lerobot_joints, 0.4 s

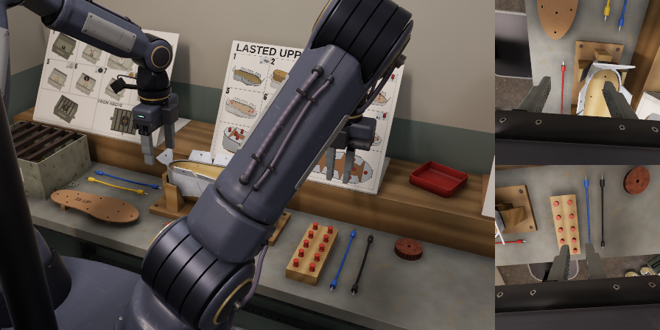R joints 13 27 15 90 -29 67 13, 492 -272 202, 0 0 -100, 1 -100 0, 22. L joints -19 32 -5 96 -20 58 -63, 474 127 176, 1 0 -100, 100 1 1, 74. Torso joints 524. Base. Camera -352 -447 689, 80 35 -49, 40 -91 1
{"right_j1.pos": 12.7, "right_j2.pos": 26.9, "right_j3.pos": 15.1, "right_j4.pos": 89.9, "right_j5.pos": -29.5, "right_j6.pos": 67.2, "right_j7.pos": 12.7, "right_grip.pos": 20, "left_j1.pos": -18.8, "left_j2.pos": 32.4, "left_j3.pos": -4.8, "left_j4.pos": 96.1, "left_j5.pos": -20.1, "left_j6.pos": 58.0, "left_j7.pos": -63.4, "left_grip.pos": 67, "t1.pos": 524.0, "forward.pos": 0.0, "left.pos": 0.0, "turn_left.pos": 0.0}

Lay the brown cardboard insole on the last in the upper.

{"right_j1.pos": 12.7, "right_j2.pos": 26.9, "right_j3.pos": 15.1, "right_j4.pos": 89.8, "right_j5.pos": -29.5, "right_j6.pos": 67.2, "right_j7.pos": 12.7, "right_grip.pos": 20, "left_j1.pos": -7.8, "left_j2.pos": 25.0, "left_j3.pos": -7.2, "left_j4.pos": 103.9, "left_j5.pos": -21.6, "left_j6.pos": 53.4, "left_j7.pos": -75.2, "left_grip.pos": 67, "t1.pos": 524.0, "forward.pos": 0.0, "left.pos": 0.1, "turn_left.pos": 0.0}
